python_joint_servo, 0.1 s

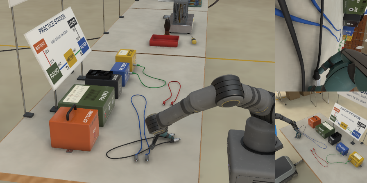R joints 126 -58 129 105 -14 54 58, 412 -77 11, -58 -45 -68, 61 -79 0, 17, tips 12 19 104, 13 60 105, 5 36 62. Torso joints 439. Base. Camera 302 1300 821, 16 -90 -41, -98 -18 1
arm.servo_j([2.194, -1.006, 2.248, 1.829, -0.250, 0.950, 1.015])
arm.gripper.move(0.017)
arm.move_thumb(0.012, 0.019, 0.104)
arm.move_index(0.013, 0.060, 0.105)
arm.move_middle(0.005, 0.036, 0.062)
torso.move(0.439)
base.move(0.000, 0.000, 0.000)

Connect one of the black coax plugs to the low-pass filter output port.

arm.servo_j([2.194, -1.006, 2.246, 1.831, -0.250, 0.947, 1.016])
arm.gripper.move(0.015)
arm.move_thumb(0.012, 0.022, 0.104)
arm.move_index(0.012, 0.058, 0.105)
arm.move_middle(0.005, 0.037, 0.062)
